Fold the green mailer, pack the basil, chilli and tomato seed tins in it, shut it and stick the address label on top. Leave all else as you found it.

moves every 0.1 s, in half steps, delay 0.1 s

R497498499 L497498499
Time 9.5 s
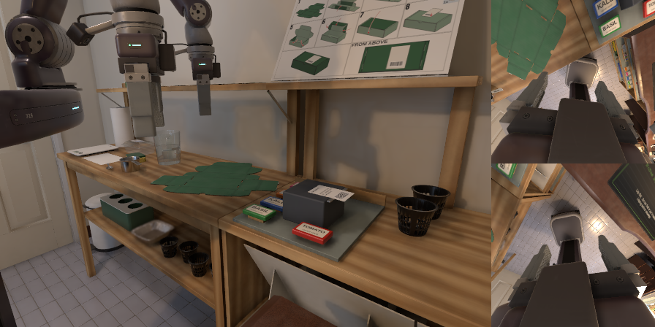C516 R466514358501600500517500402094e430399342 L475516435499600500517500402094e428406428

B499500503
B497501512
B495502525
B492503537
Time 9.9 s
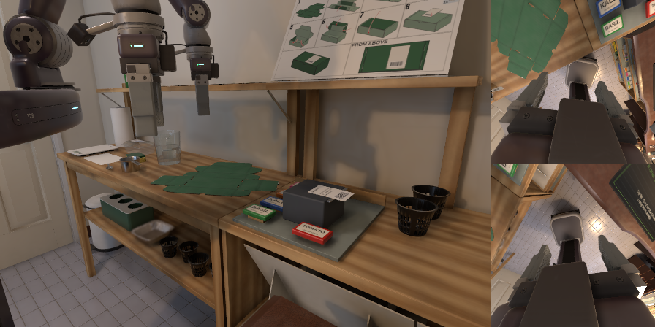C516 R466514360501600500520500402094e430399343 L472516438499600500520500402094e427406429

R496498502 B489503547
B487504556
L497498499 B485504564
B484504570
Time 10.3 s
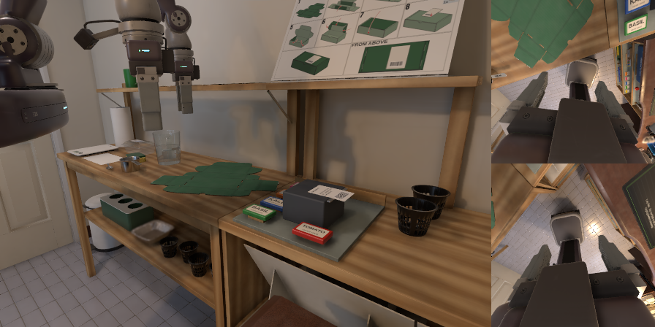C516 R461514375501600500534500406094e429399351 L456515452499600500535500406094e414406436

B483505575
B483505576
B483505576
B483504573
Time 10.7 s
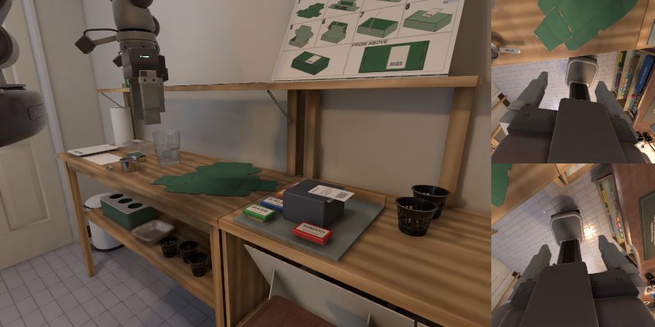C516 R451514394501600500555500416094e425399363 L428516468499600500555500416094e392406442

B484504570
B486504563
B487504555
B489503545
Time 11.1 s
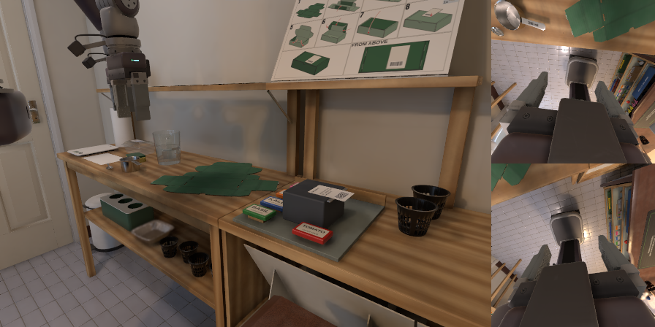C516 R438514408500600501571500429094e419399373 L401515476499600499571500429094e370406444

B493502533
B496502521
B498501509
hold
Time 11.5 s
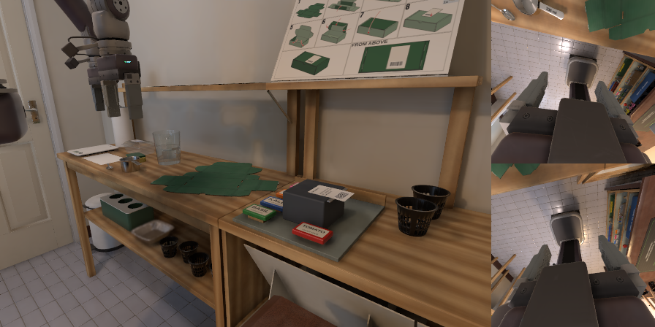C516 R432514413500600501577500436094e415399378 L389515478500600499577500436094e359407443

hold
hold
hold
hold
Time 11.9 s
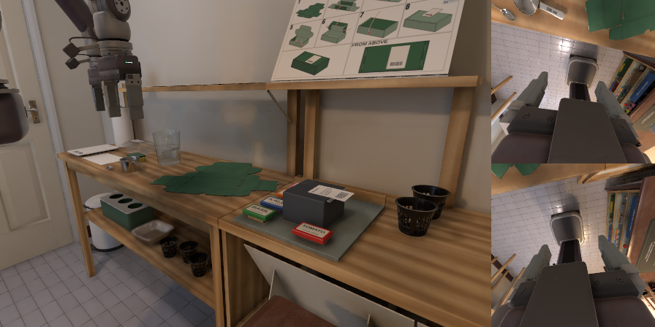C516 R432514413500600501577500436094e415399378 L389516478499600499577500436094e358407443

R526508525505504493460 L534514505513492491460
R558518551511508487460 L571530510527484483460
R575522562512510485460 L591538514537482481460
R580522567514512484460 L598538514538480478460
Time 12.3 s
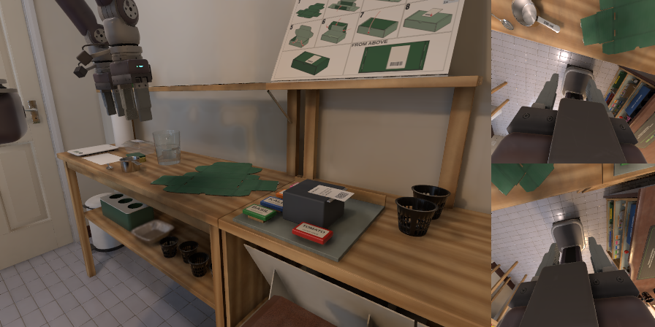C516 R440516420506600505574499433054e418401381 L399520480506599513582503442053e362408442

R579522569518512482460 L600536511538480473460
R575520567517512480481 L595534509538482473484
R576520568517512480500 L592534517534482475500
R584522574517512480500 L593536535528486481500
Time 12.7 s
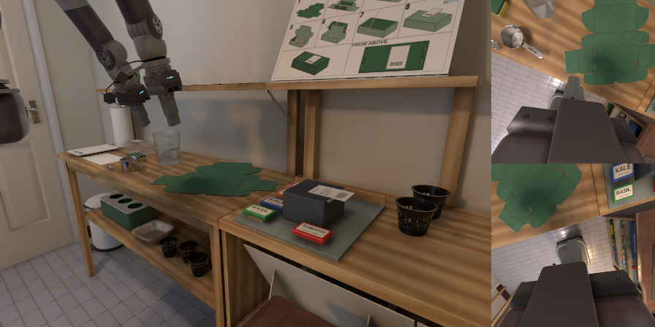C516 R458522435519597514567498426000e425409390 L420529483518589541590503456000e372420437

R592524581518514479500 L587534549521492484500
R595524583519514476500e518536522 L569528554511496492500e533572519
R593522582519514476500e516532521 L544518545e525548521
R590520582518514479500e518534522 L518506522e512522514
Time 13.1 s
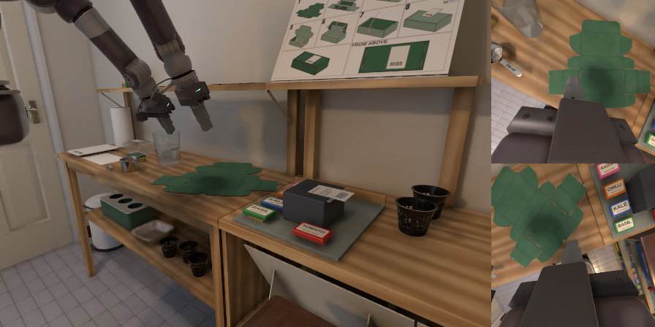C516 R475527450533592523560498420000e432421399 L436536492521583552592501462000e380439438

R590522582517512480500 L503498505e503506505
R588526583511510483500
R577526579510506488500
R563522569
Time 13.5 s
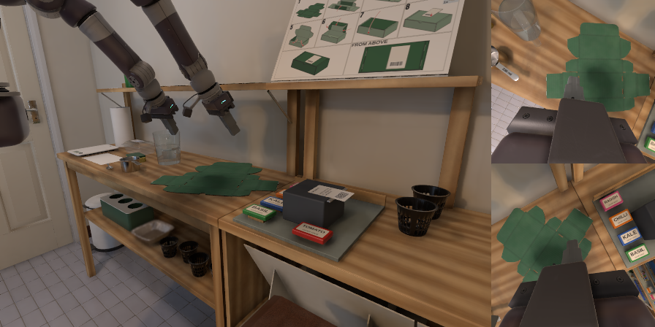C516 R494533468546584528553499415000e440437409 L438537495522582553592501461000e382441439

R544516549
R520506526
hold
hold
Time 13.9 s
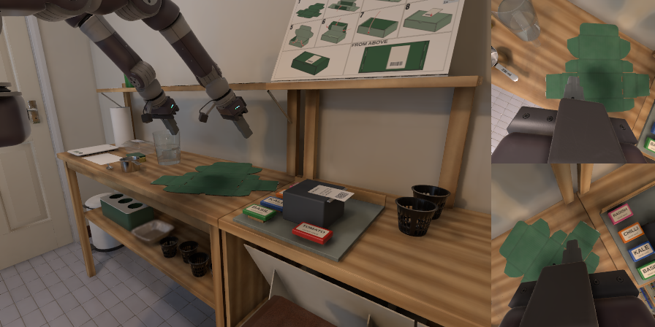C516 R504537479548582529552500415000e444450414 L438537495522582553592501461000e382441439

R499496498
hold
hold
L497496499
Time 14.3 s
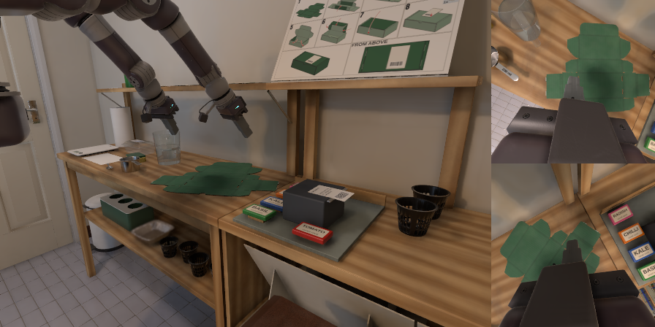C516 R504537479549582530552500415000e444450414 L438537495522582553592501461000e382441439

R496496497
hold
hold
hold
hold
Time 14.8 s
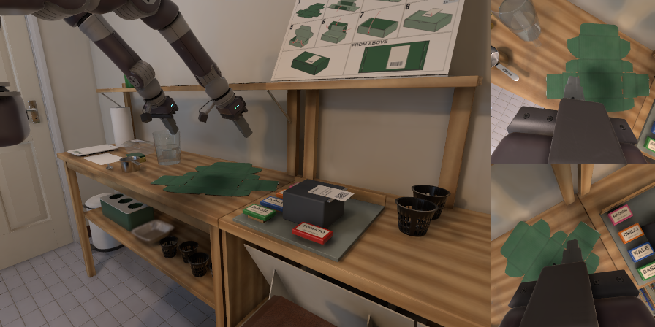C516 R504537479549582530552500415000e444450414 L438537495522582553592501461000e381441439

R499502498 L499504498
R497512499e501520502 L497514499e501518502
R497526499e500534500 L497526499e498532501
R496538497e500544500 L497538499e500542500
R499546498e501550502 L499546498e503548501
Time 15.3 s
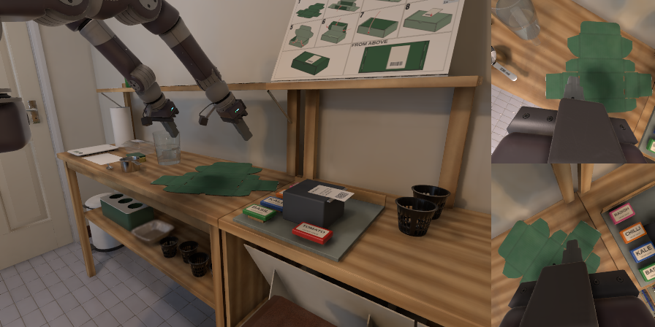C516 R504540479549582530552500415000e444453414 L438540495522582553592501461000e381445439

R499552498e502554504 L499552498e504552503
R499546498e501550502 L499546498e501548502
R496544497e500548500 L497544499e501546502
R496540497e500546500 L497540499e501544502
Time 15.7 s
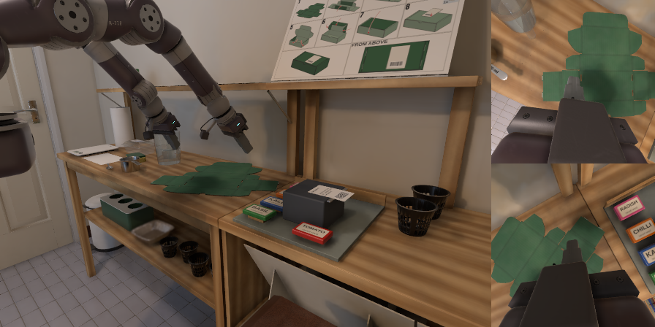C516 R504551479549582530552500415000e444464414 L438551495522582553592501461000e382455440

R497540499e501548502 L497542499e501546502
R499540498e501546502 L499540498e501544502
R499540498e501544502 L499540498e501542502
R499532498e500538500 L499532498e501536502
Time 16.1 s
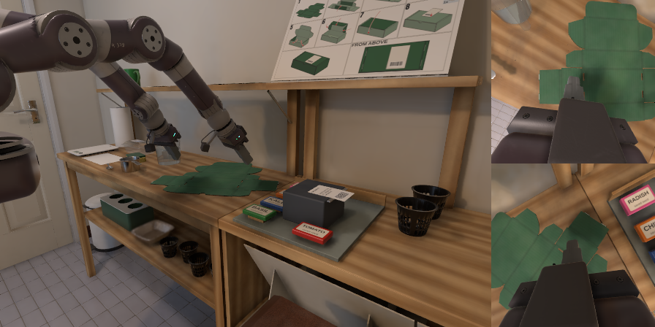C516 R504561479549582530552500415000e444473414 L438561495522582553592501461000e382465440

R496534497e500540500 L497534499e501538502
R496536497e500542500 L497536499e501540502
R497538499e501546502 L497540499e501544502
R500534500e500542500 L499534498e500540500
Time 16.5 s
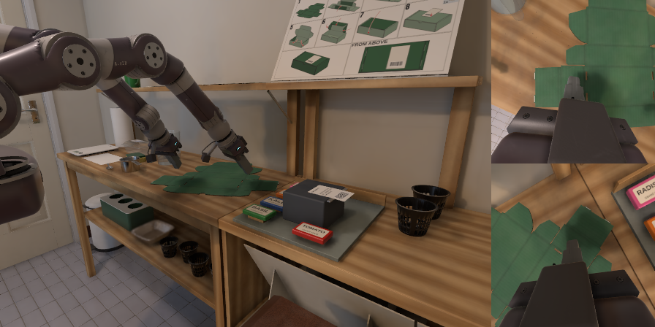C516 R504569478549582530552500415000e444482414 L438569495522582553592501461000e382473440

R499524498e500532500 L499524498e500530500
R498510496e500518500 L499510498e500516500
R496500497 Le500506500
hold
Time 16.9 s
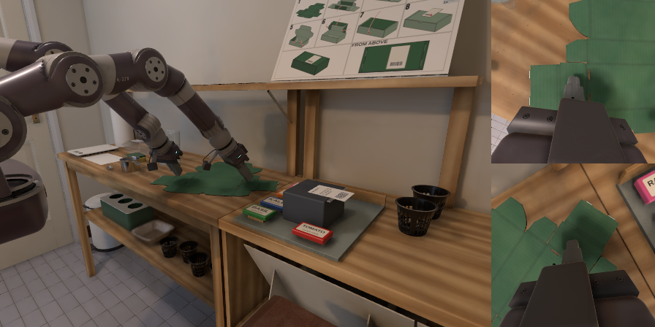C516 R504575479549582530552500415000e444488414 L438575495522582553592500461000e381480439

hold
R511498521 L507508519
R522496538 L516514535499500498500
R515504528 L511516526
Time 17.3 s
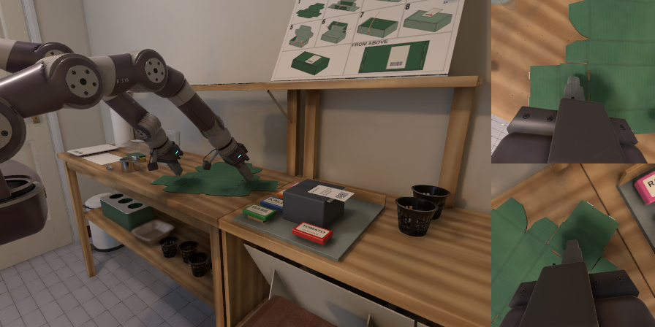C516 R505575480549582530552500415000e444490414 L439575497522582553592501461000e382481440

R503508510 L504514507
R497508499 L499510498
R496508497 L498510496502500499500
R499512498 L499510498
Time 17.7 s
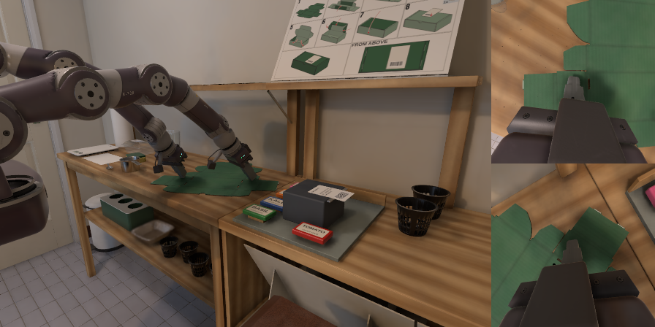C516 R507576484549582530552500415000e445496416 L441579500522582553592500461000e384484443

R499512498 L499512498
R499506498 L497514499
hold
hold
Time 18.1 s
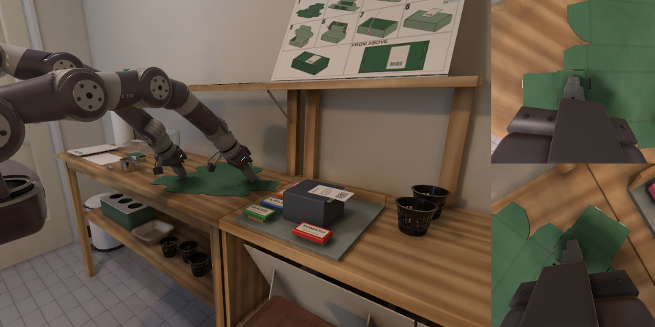C516 R507578484549582530552500415000e445498416 L441579500523581554592500462000e384486443

R488512490 L490514498
R479518482 L481516499
R466518470 L471516497
R458518463 L464516496
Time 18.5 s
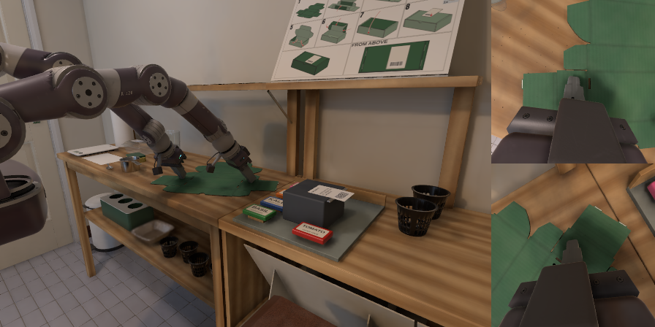C516 R506578483550581531552501415000e445495416 L440579500524581554592499461000e383485442

R453518457 L461516495
R450518452 L459516494
R446518449 L457516491
R444518446 L454518490
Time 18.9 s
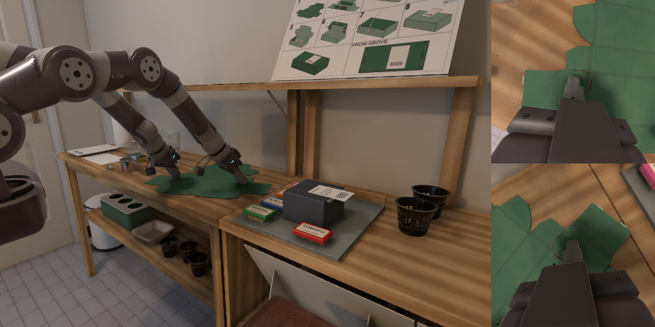C516 R498578477550580532552501415000e441487414 L434579499524581554592498461000e379484441

R443518442 L456518489
R442518440 L458518488
R443518439 L459518486
R443518439 L459518483
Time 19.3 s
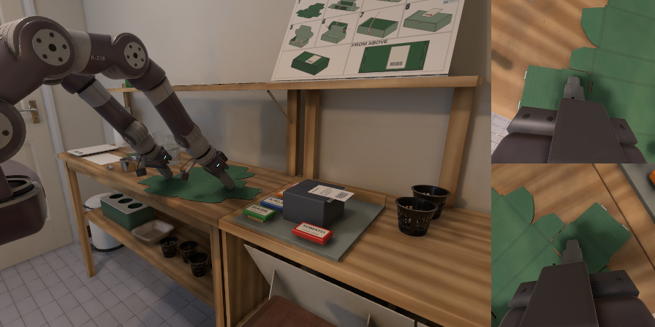C516 R489578468550581532552501415000e435481408 L428579498524581554592498461000e373483439

R445518438e476484476 L461518482
R447518437e476484476 L465518480e495500498
R451518440e478488475 L467518479e501496502
R455518444e492494493 L471518479e492500493
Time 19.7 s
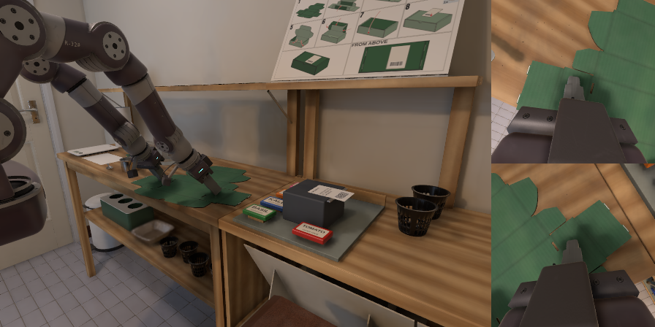C516 R477578456550580532552501415000e428477400 L422579495524581554592498461000e369481437

R459518447 L474518480
R462516450 L476518481
R467518454495500503500 L477518483
R474516464 L480518483
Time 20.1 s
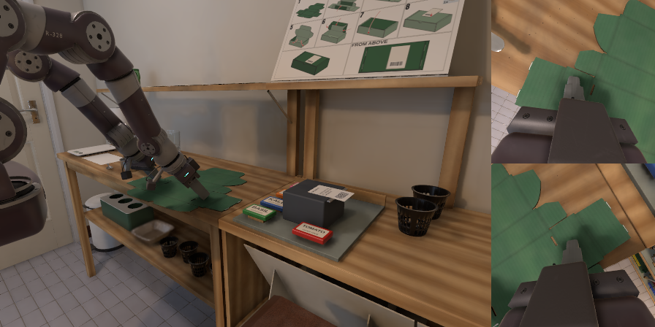C516 R470578448550581532552501415000e424473395 L419579492524580554592498461000e367481435

R482518473
hold
hold
hold
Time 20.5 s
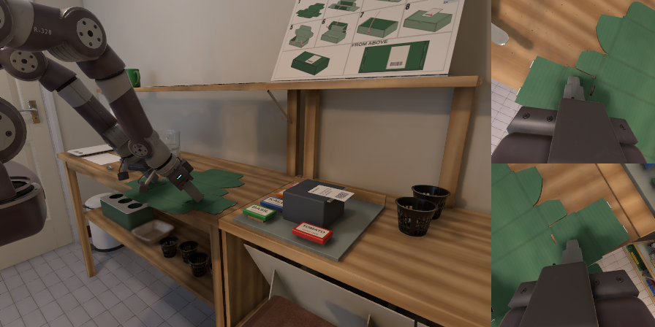C516 R466578444550581531552501415000e422473393 L417579490524581554592499461000e366480434

R490516485 L493516495
R483516480 L495516496
R475516474 L495516494
R474516473 L494516492
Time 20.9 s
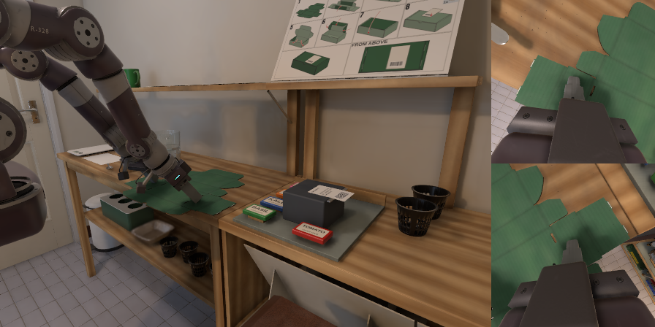C516 R465578442550580531552501415000e421473392 L417579490523581554592499461000e366480434

R482510478 L495510494
R490500485e494496489 L495502494496504502500
R499474494498500505500e497480481 L500488487497518504500
R508450503506500511500 L506474477498536505500
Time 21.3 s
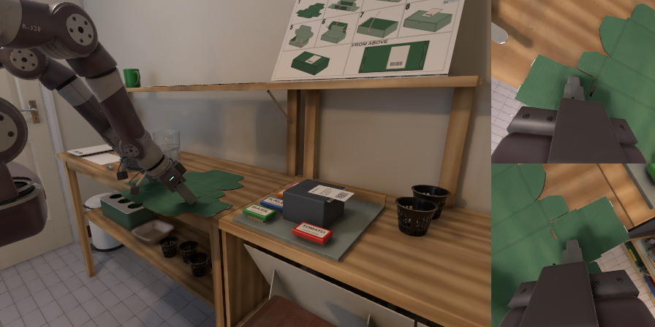C516 R462578439550581531552500415000e419472389 L417579489524581553592499460000e366479434

R529456521519494528500 L514476466499556507500
R550476535530490545500 L516492458497572508500
R564486541538488555500 L522498455497578508500
R567488542540486556500e586550482 L520498456497578508500
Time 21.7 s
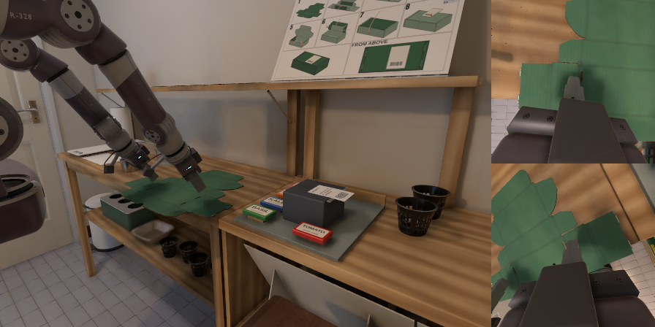C516 R470570445527585546553527420000e425468383 L420576481540584537564503423000e362474433

R568484544542486555500 L516498453497580508500
R566482540542488555500 L513498452497580508500
R568480539545488556500 L513498451497580508500e517492527
R570482538544488554500e563562499 L513498451497580508500e519500524
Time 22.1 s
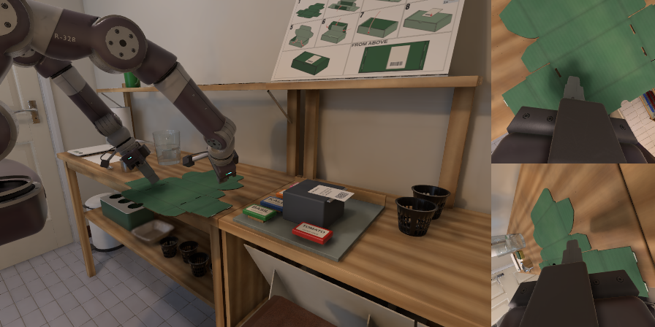C516 R485567454488570571540568439000e445479382 L424575471549587509510504401000e362471437

R561484531538488548500 L511498452497578508500
R550486526533488541500 L507498453497578508500
R526496511519494524500 L506498459497572508500
Re505540497 L502496465497560508500e519504510
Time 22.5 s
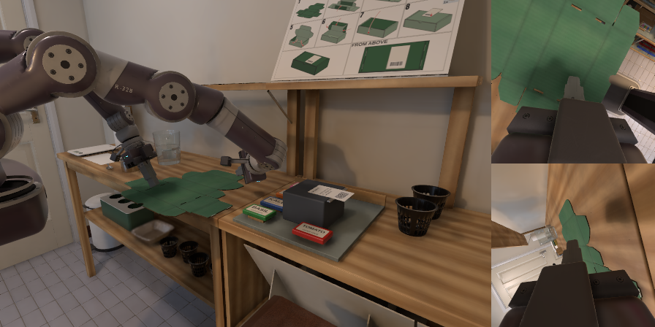C516 R497564460463543582518590461000e465502384 L427575461540590481453502412000e367471442

L498496479497536504500
R496496500 L496498493498512501500
hold
L500500500
